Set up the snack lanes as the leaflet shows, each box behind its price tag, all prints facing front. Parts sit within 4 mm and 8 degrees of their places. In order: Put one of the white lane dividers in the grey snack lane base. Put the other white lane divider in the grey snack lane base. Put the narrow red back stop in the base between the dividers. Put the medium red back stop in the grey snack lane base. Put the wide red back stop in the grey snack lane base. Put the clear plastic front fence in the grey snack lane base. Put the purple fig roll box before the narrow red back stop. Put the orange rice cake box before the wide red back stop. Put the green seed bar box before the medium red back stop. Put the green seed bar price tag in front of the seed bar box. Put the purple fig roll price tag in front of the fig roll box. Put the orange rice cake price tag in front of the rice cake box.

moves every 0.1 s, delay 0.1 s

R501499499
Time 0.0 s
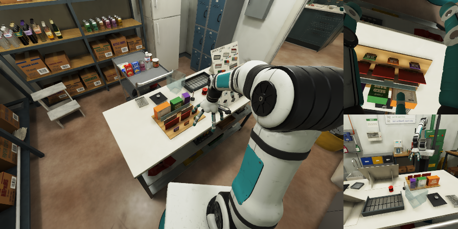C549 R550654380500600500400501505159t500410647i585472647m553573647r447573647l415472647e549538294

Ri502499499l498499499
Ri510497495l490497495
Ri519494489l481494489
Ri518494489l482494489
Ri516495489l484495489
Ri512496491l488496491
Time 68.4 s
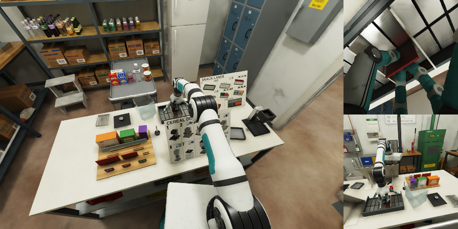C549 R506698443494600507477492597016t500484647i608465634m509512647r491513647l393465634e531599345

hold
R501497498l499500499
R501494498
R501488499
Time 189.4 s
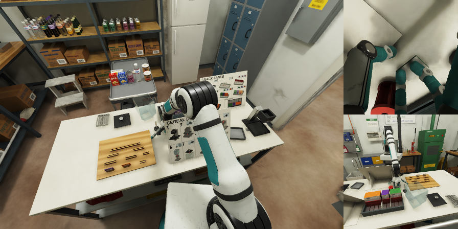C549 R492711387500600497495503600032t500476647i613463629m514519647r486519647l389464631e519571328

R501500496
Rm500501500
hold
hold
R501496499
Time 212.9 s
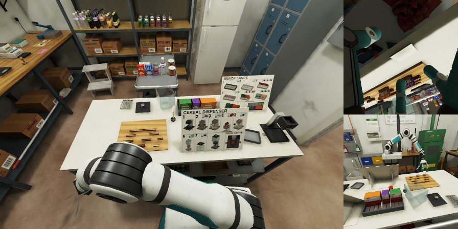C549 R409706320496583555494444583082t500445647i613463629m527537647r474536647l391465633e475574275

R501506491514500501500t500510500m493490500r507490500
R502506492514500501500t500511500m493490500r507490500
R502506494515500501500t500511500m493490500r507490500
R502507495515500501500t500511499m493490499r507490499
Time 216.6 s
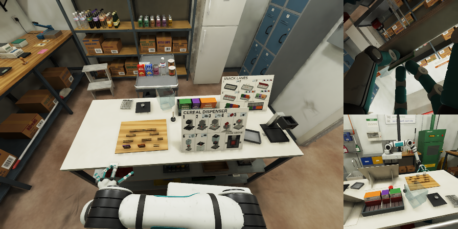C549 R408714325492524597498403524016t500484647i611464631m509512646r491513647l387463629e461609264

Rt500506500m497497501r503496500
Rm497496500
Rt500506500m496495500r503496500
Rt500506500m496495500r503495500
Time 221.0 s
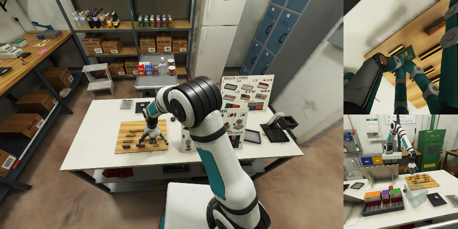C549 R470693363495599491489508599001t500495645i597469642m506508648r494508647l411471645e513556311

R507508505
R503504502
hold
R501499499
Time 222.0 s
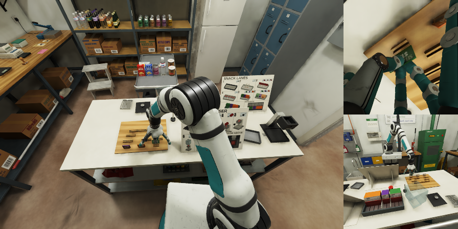C549 R473697366496600491490508599001t500495645i597469642m506508648r494508647l411471645e514559314

R501499498
hold
hold
R501502498500500501500
R502505497501501502500
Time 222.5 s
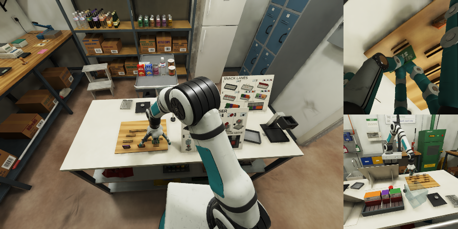C549 R472697365495600491489508599001t500495645i597468642m506508648r494508647l411471645e514559314

R503506497501501502500
R502505497501500502500
R501503498
hold
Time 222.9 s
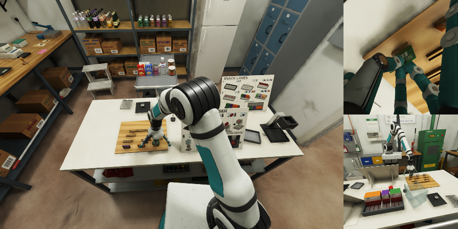C549 R473700364493599493490507599001t500495645i597468642m506508648r494508647l411471645e514559314

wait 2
R501500499501500501500
R501502499502500501500
R501503499
R501502499t500513492m486488489r513488489
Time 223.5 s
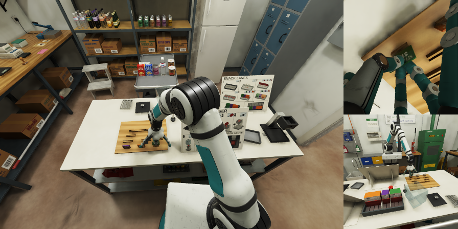C549 R473700364492599494490505599001t500495645i597468642m506508648r494508647l411471645e514559314

R501501501
R501501502
R501501502501500501500
R501501500503500501500
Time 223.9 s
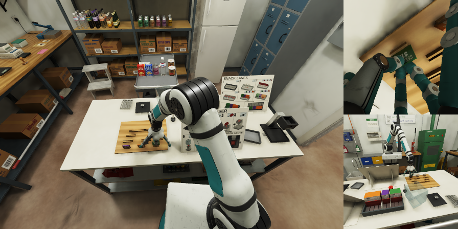C549 R473701365492600494490505599001t500496645i598468642m505509648r494509647l411471645e514560315

R501502496507500499500
R501503492511501499500
R501505491511501499500
R501506492508500498500t500510493m487487489
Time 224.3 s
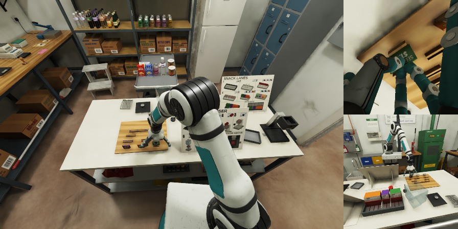C549 R472702365492600504490495599001t500497644i598468642m505510648r494509647l411471645e513558312

R500504497505500498500m490484488r513488489
R500501499502500498500t500511492r510485489
hold
hold
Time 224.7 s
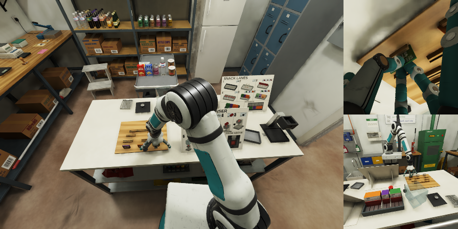C549 R473704364495599512490488599001t500496644i598468642m506509648r494509647l411471645e511557311

Rt500509494i501499499m492489492r508489492
Rt500503499i501500500m497496498r503496498
Rt500499500m500501500r500501500
R500500499r500501500
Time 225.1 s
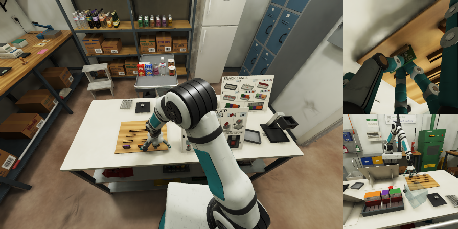C549 R473704364495599512490488599002t500495645i597468642m506509648r494509647l411471645e511557311

R500500499m500500499r500501499
Rt500499499i499500501m500500499r500500499
Rt500497500i500500501m502502499r499502499l498499499
Rt500492500i505498496m503503499r498503499l491497496
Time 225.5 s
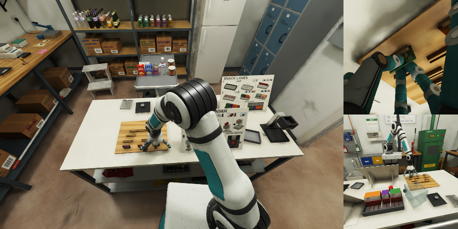C549 R472704364495599512490488599006t500494645i598468641m507511648r493511648l411471645e511558311

Rt500492501i508497494r498502499l487496493
Rt500494502i512496490m501501500r499501500l487496492
Rm500500499l487496491
Ri506498495l489496491
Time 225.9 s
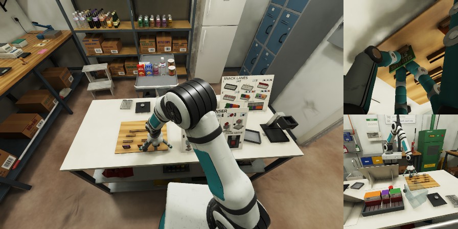C549 R472704364495599512490488599015t500486645i603467638m509513647r491513646l400468639e511558311

Ri505498496l492497493
hold
Rl496499496
R501498499i504499496l496499496
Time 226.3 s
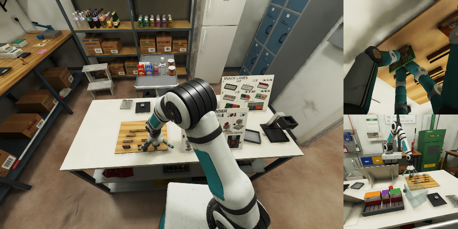C549 R472704364495599512490488599015t500485647i609465633m509513646r491513647l391465633e511558311

R501495499
R501492499
R501487499
R501483499
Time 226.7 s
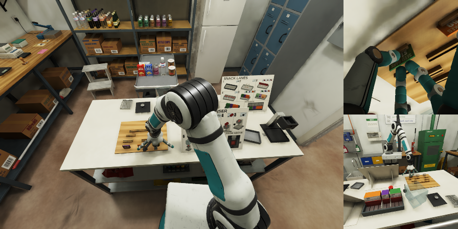C549 R472703364495599512490488599016t500485647i612464630m509513646r491513647l391465633e511557310

R501485499
R501490499
R501495499
hold
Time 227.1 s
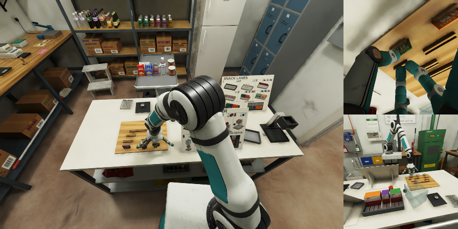C549 R472697364495599512490488599016t500485647i612463629m509513646r491513647l391465633e513554307

hold
R501498495t500498500m501501500r499501500
R501496491501500500500t500495500m503504500r497504500
R502495484502500499500t500491500m505507500r495507500
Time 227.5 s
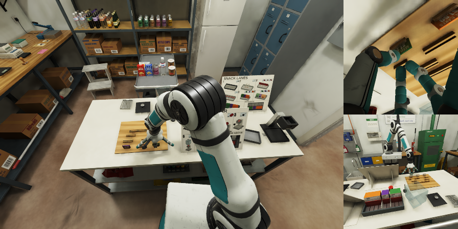C549 R473697363495599512490488599016t500484647i612463629m509513646r491513647l391465633e514553307

R502496478502501498500t500489500m507509500r494509500
R502501478502501498500t500489500m507510501r493509500
R502508482t500489500m507510501r493510500
R502510489501500499500t500489500m507510500r492510500
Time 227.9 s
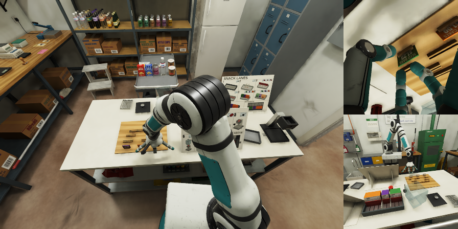C549 R473696354498599515491485598040t500471647i612463629m516523647r484522647l391465633e513550302

R501508496t500489500m507510500r492510500
R501504499t500489500m507510500r493510500
Rt500489500m508510500r493510500
R501499499t500488500m507510500r493510500
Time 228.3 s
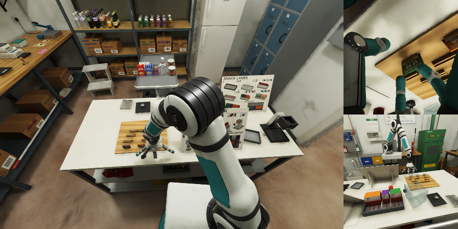C549 R473700353499599516490484598065t500459647i612464629m523533647r476533647l391465633e511552302

Rt500488500m507510500r493510500
Rt500488500m507509500r493510500
Rt500491500m506508500r494508500
Rt500494500
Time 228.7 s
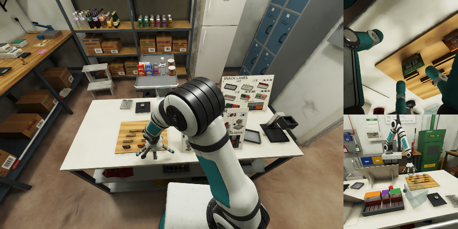C549 R473700353499599516490484598097t500443647i612463629m533545647r467545647l391465633e511552303

hold
hold
hold
R501502499
R501505499
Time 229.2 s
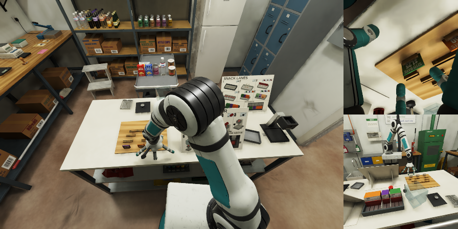C549 R473700353499599516490484598105t500439647i612464629m535549647r465549647l391465633e511552303

R501509499
R501512499
R500511500
R500507500
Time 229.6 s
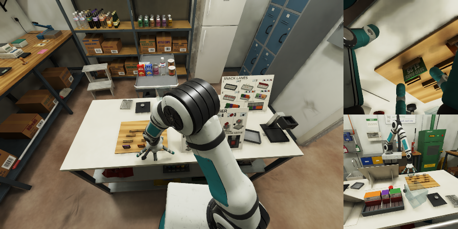C549 R473704353499599516491484598105t500439647i612464629m535549647r465549647l391465633e509554305

hold
hold
hold
R501499499t500503500m498497500r502497500
Rt500505500m497496500r503496500
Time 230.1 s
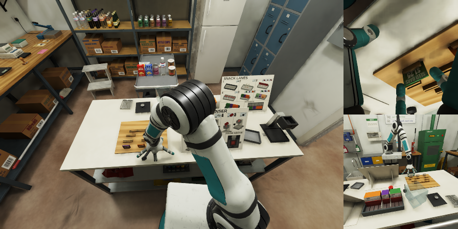C549 R473706353499599516490484598105t500439647i612463629m535549647r465549647l391465633e508555306

hold
Rt500505500m497496500r503496500
Rt500505500m497496500r503496500
Rt500502500i498500502m499498500r501498500l497499497
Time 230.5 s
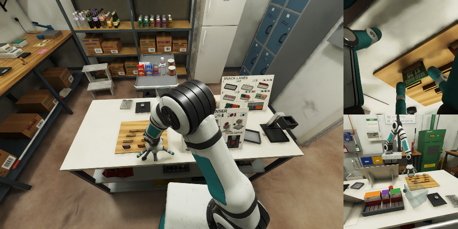C549 R473706353499599516490484598095t500445647i612463629m532545647r468545647l391465633e508555306

Ri496501503l498499498
Ri495502504l499500499
Rt500502500i496502504m498498500r502498500
Ri497501502l499500499
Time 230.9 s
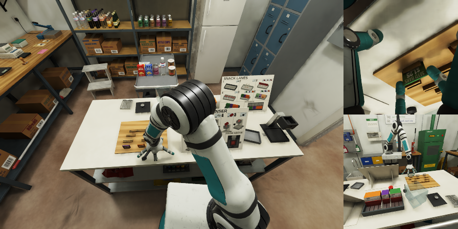C549 R473706353499599516490484598091t500447647i608465633m532543647r468543647l393466635e508555306

Ri498501502
Ri505498495m499499500r502499500l496498497
Rm498499500
hold
Rl495499496
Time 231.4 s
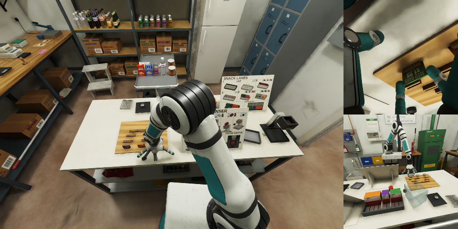C549 R473706353499599516490484598090t500448647i612464630m532543647r468542647l391464632e509555306

hold
Rr503499500
Rm497499499
hold
Rm497498499r503499499
Rm497498499
hold
R501495500m496498500r504499500
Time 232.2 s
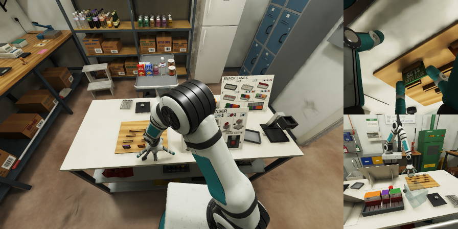C549 R473706353499599516490484598089t500448647i613463629m531542646r468542646l388464630e509555306

R501490501
R501481501
R500473501m496499500
R498464508
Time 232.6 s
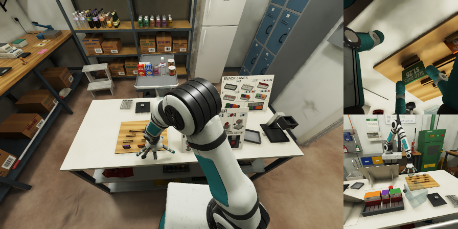C549 R473700354498599516490484598089t500448647i613463629m531541646r469542647l388464631e511553304

R497459516
R497460528501500500500r505499500
R498465538m496500500
R502473545501500500500
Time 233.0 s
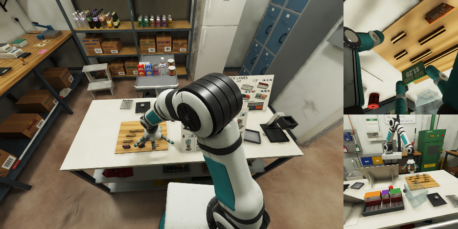C549 R472684363498599517490483598089t500448647i613463629m531542647r469542647l388464631e517547299

R506479548502500500500m495500500r505499499
R511484549
R516488549502501500500
R523492548502501500500
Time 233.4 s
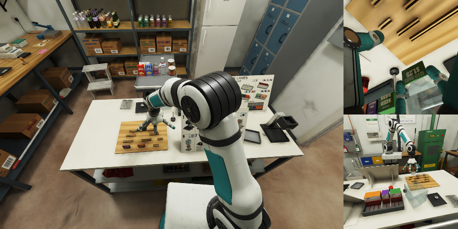C549 R476675388498598518491482598089t500448647i613463629m531542647r469542646l388464631e520551307

R527495546502500500500
R532497542503500500500
R537500538m494499499
R542503533503501500500
